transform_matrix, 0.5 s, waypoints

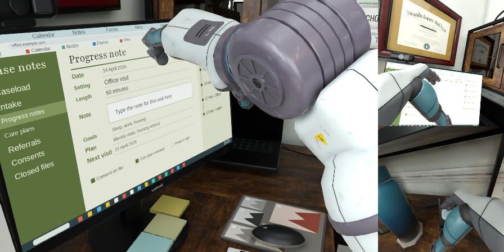R 347 -140 130, 42 46 -78, 74 -67 0, 119, tips 21 -14 152, 30 130 154, 6 130 155. L 495 567 381, 68 -44 -59, -73 -54 -43, 119, tips 21 13 152, 30 -130 154, 6 -130 154. Camera 44 820 490, 84 -42 -35, -44 -90 1
right matrix: 0.524 0.738 0.425 0.347 0.573 -0.675 0.464 -0.140 0.629 0.000 -0.777 0.130; gripper: 0.119; thumb: 0.021 -0.014 0.152; index: 0.030 0.130 0.154; middle: 0.006 0.130 0.155
left matrix: 0.129 -0.725 0.676 0.495 -0.721 -0.537 -0.438 0.567 0.680 -0.431 -0.592 0.381; gripper: 0.119; thumb: 0.021 0.013 0.152; index: 0.030 -0.130 0.154; middle: 0.006 -0.130 0.154

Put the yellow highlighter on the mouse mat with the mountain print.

right matrix: 0.525 0.738 0.424 0.347 0.574 -0.675 0.464 -0.140 0.629 0.000 -0.777 0.130
left matrix: 0.309 -0.780 0.544 0.528 -0.696 -0.575 -0.430 0.496 0.648 -0.246 -0.720 0.360; gripper: 0.091; thumb: 0.022 -0.003 0.153; index: 0.030 -0.112 0.155; middle: 0.006 -0.112 0.154
